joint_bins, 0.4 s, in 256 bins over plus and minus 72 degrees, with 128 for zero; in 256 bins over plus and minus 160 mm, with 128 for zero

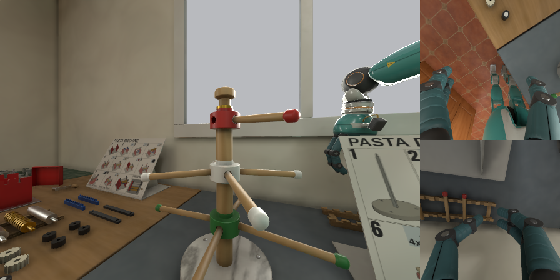R joints 61 119 -65 99 -65 75 131, 321 -572 177, 7 3 -100, 70 71 7, 24, tips 0 -21 145, 12 20 147, -12 20 147. L joints 94 65 -68 109 -78 94 -24, 419 178 190, -1 -1 -100, 0 -100 1, 126, tips 0 75 145, 12 -74 147, -12 -74 147. Torso joints 486. Base. Head -31 0. Camera 186 -46 256, 86 -51 0, -51 -86 0

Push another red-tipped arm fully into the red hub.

116 120 115 105 131 118 116 48 128 128 128 128 128 128 128 128 128 128 128 128 128 128 128 128 255 128 128 128 128 128 128 128 128 128 128 128 128 128 128 128
